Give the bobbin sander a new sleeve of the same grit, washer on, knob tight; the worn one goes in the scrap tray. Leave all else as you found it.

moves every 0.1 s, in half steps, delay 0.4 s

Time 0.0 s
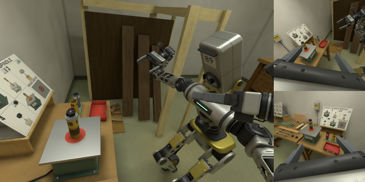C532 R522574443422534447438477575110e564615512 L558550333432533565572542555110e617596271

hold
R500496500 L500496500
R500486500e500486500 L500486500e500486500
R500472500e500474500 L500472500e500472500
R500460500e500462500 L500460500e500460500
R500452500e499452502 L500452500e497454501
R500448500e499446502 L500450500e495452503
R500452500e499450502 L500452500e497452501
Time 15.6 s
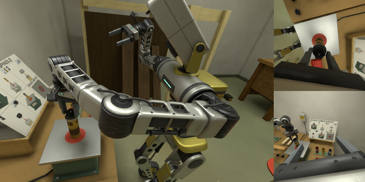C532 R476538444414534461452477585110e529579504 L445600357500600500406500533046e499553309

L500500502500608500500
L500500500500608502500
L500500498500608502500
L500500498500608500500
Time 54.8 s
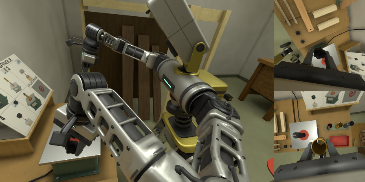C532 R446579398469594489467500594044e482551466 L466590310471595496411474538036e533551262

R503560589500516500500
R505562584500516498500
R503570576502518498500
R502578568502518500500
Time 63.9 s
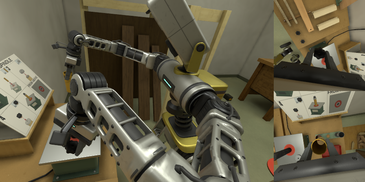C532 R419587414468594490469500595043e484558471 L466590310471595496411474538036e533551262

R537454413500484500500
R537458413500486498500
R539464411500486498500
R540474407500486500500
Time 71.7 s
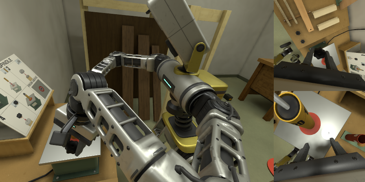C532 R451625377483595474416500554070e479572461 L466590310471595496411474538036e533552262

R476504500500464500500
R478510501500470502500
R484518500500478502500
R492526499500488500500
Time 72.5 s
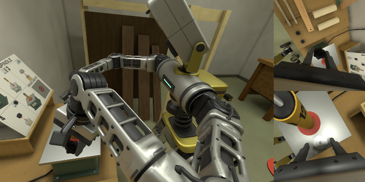C532 R441628376498595469400500507070e478574456 L466590310471595496411474538036e533551262

hold
R500500500500500500466
hold
hold
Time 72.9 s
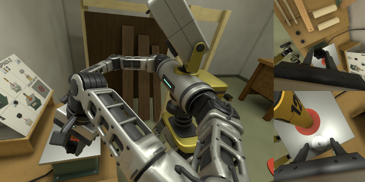C532 R440632376499595469400500506070e478576456 L466590310471595496411474538036e533551262

hold
hold
hold
R500484500
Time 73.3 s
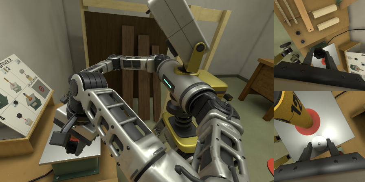C532 R440632376499595469400500506048e478576456 L466590310471595496411474538036e533552262

R500464500
R500434500
R500412500
R500398498
R500394498
R499396496
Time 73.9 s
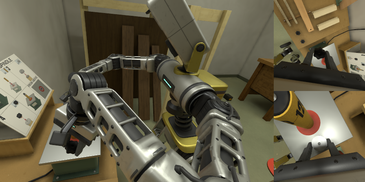C532 R440628376498595469400500506048e478574456 L466590310471595496411474538036e533551262

R503404493
R506430485500504500500
R505456481500512500500
R505476479500522500500e498474484
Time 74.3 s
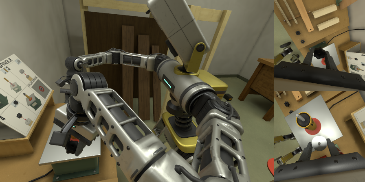C532 R440608376498595469400500506048e477565455 L466590310471595496411474538036e533552262

R503486479500532500500
R505490479500536500500
R505494479500538500500
R506496475500538500500
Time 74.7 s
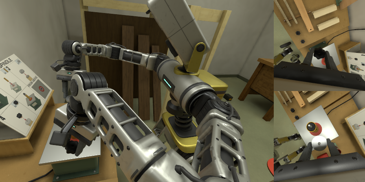C532 R441592374497595469400500510048e476558452 L466590310471595496411474538036e533552262

R506500473500536500500
R506500473500536502500
R508500472500538500500
R510502472500538500500
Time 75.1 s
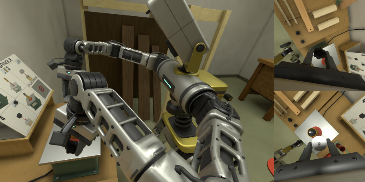C532 R442589369490595471406500535048e476554449 L466590310471595496411474538036e533552262

R508504472500536500500
R506506475500534500500
R505510481500532500500
R504520487500520500500
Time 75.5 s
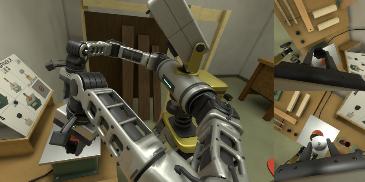C532 R443589363482595475420500560048e475552444 L466590310471595496411474538036e533552263

R503524491
R501516496
R502506500500500500500
hold
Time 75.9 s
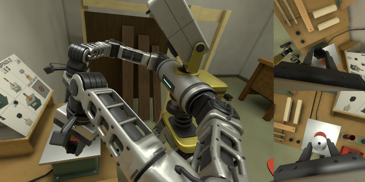C532 R445591358476595481438500578048e475550438 L466590310471595496411474538036e533552263

hold
hold
hold
hold
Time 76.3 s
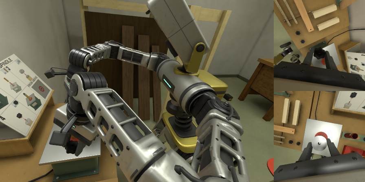C532 R445594357475595482440500580048e474551437 L466590310471595496411474538036e533552263

R500504500
R500508500
R500510500
R500508500
R500506500
R500502500
hold
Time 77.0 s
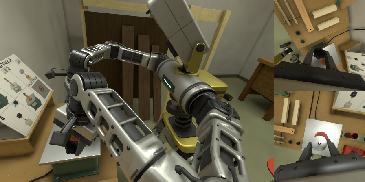C532 R445595357475595482440500580048e474552437 L466590310471595496411474538036e533552262

hold
R500506500
R500516500
R500524500
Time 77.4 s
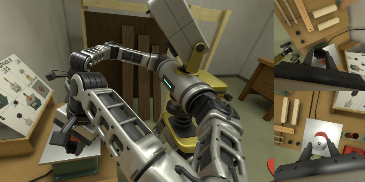C532 R445597357475595482440500580048e474553437 L466590310471595496411474538036e533552262

R500526500
R500524500
R500518500
R500510500
hold
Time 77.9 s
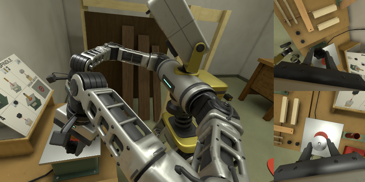C532 R445600357475595482440500580048e474554437 L466590310471595496411474538036e533552262

hold
R500502500500500500524
hold
hold
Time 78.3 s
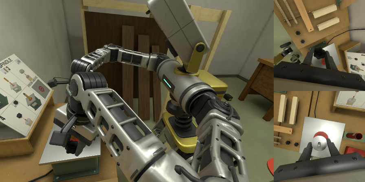C532 R445603357475595482440500580048e474556437 L466590310471595496411474538036e533552262

hold
R500492500500502500500
R500478500500504500500
R502456510500510500500 L497498509500496498500
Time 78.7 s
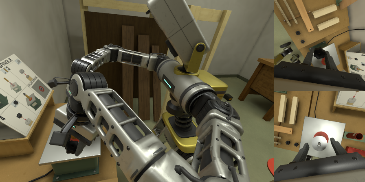C532 R445604357475595482440500580072e474556437 L466590310471595496411474538036e533552262

R506436525500516498500 L491498522501490496500
R512440551500520498500 L482498539503482493500
R520464580502520498500 L472498557507472491500
R523482600502520498500 L468496570507466491500
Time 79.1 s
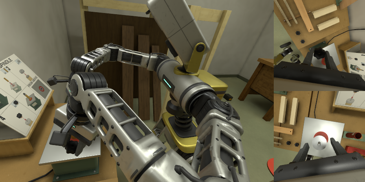C532 R445602357475595482441500581072e474555437 L466590310471595496411474538036e533552262

R524490606500520498500 L467496574506466489500
R526492605500518500500 L467494574506466489500
R528492605502518498500 L468496572506466489500
R528492605502520498500e543496586 L468496572508466489500
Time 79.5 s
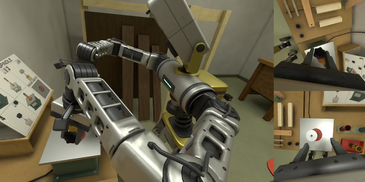C532 R448591367474595486453500588072e476550445 L463589318476597495406478525036e524550269

R526492605502520498500 L466496572508466489500
R525492601502518498500 L467496574506466489500
R525492595502518498500 L467496574506466489500
R520494580502516498500 L471502563507470491500
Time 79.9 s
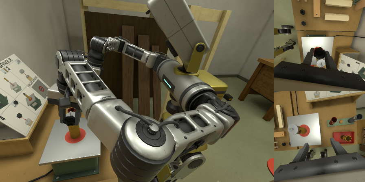C532 R454588393473596490468501595072e482550465 L455588336487599495401487495036e511547284

R515496556502510498500 L479516546505478495500
R509498531 L488528526504486497500
R504498512500502500500 L494530511
L496524503
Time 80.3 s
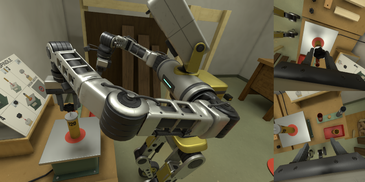C532 R460586414472596494481500598072e493551483 L448587352498600498405497470036e502546303

hold
hold
hold
hold
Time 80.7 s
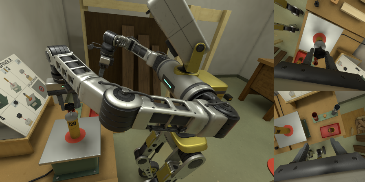C532 R462586420473596495485500599072e499552489 L445593357500600500408500461036e500549311

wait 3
L500504500
L500508500
L500512500
L500510500
L502506500
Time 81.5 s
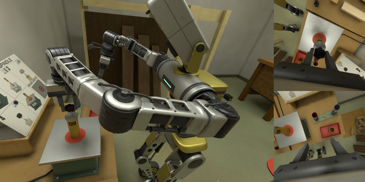C532 R462586420473596496485500599072e499552489 L445594357500600500408500462036e500550310

hold
hold
hold
L500508500500492500500
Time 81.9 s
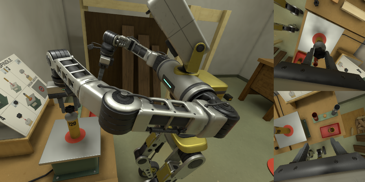C532 R462586420473596496485500599072e499552489 L445596357500600500408500462036e499551310

L500516500500486500500
L500520500500484500500
L500518500500484500500
L500510500500490500500
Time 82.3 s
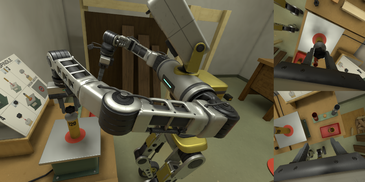C532 R462586420473596496485500599072e499552489 L445596357500600500408500461036e499551310

L500506500500504500500
L500506500500544500500
L500506500500586500500
L500506500500606500500
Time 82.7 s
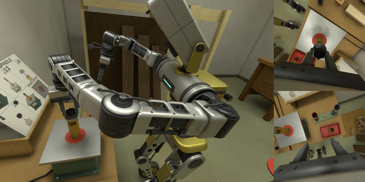C532 R462586420473596496485500599072e499552489 L445599357500600500413500451036e499553309

L500506500500608500500
L500506500500608500500
L500506500500610500500
L500506500500610500500
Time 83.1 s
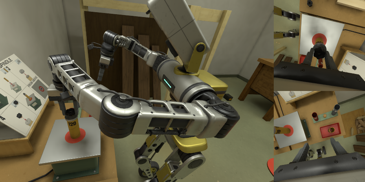C532 R462586420473596496485500599072e499552489 L445599357500600500401500490036e499553309

L500506500500610500500
L500506500500610500500
L500506500500610500500
L500506500500610500500
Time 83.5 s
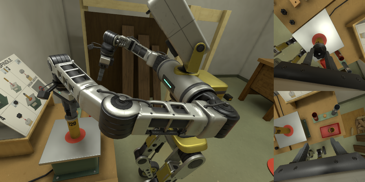C532 R462586420473596496485500599072e499552489 L445599357500600501417500556036e499553309

L500506500500610502500
L500506500500610502500
L500506500500610500500
L500506500500610500500
